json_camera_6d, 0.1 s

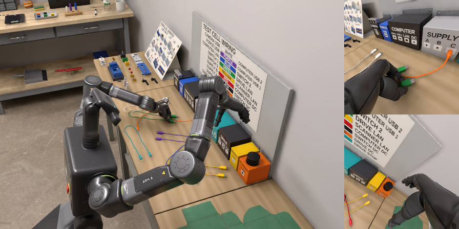R 231 26 1327, 0 81 59, 93 -21 29, 96, tips 15 -12 123, 21 106 124, 4 106 125, -13 107 122, -28 104 102. L -12 31 1922, 43 79 44, -25 57 -78, 3, tips 15 -33 124, 16 -58 125, 6 -44 70, -10 -40 62, -21 -40 56. Base. Camera 1183, 0 -81 -59
{"right": {"position": [0.231, 0.026, 1.327], "rotation": [-0.355, -0.553, 0.754, 0.935, -0.211, 0.286], "gripper": 0.096, "thumb": [0.015, -0.012, 0.123], "index": [0.021, 0.106, 0.124], "middle": [0.004, 0.106, 0.125], "ring": [-0.013, 0.107, 0.122], "little": [-0.028, 0.104, 0.102]}, "left": {"position": [-0.012, 0.031, 1.922], "rotation": [0.866, -0.226, -0.446, -0.252, 0.574, -0.779], "gripper": 0.003, "thumb": [0.015, -0.033, 0.124], "index": [0.016, -0.058, 0.125], "middle": [0.006, -0.044, 0.070], "ring": [-0.010, -0.040, 0.062], "little": [-0.021, -0.040, 0.056]}, "base": [0.000, 0.000, 0.000]}

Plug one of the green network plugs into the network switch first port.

{"right": {"position": [0.231, 0.025, 1.327], "rotation": [-0.355, -0.552, 0.754, 0.935, -0.211, 0.286], "gripper": 0.096, "thumb": [0.015, -0.012, 0.123], "index": [0.021, 0.106, 0.124], "middle": [0.004, 0.106, 0.125], "ring": [-0.013, 0.107, 0.122], "little": [-0.028, 0.104, 0.102]}, "left": {"position": [-0.012, 0.017, 1.912], "rotation": [0.865, -0.226, -0.447, -0.252, 0.575, -0.778], "gripper": 0.000, "thumb": [0.017, -0.051, 0.118], "index": [0.019, -0.040, 0.118], "middle": [0.006, -0.044, 0.068], "ring": [-0.010, -0.040, 0.060], "little": [-0.021, -0.040, 0.054]}, "base": [0.000, 0.000, 0.000]}
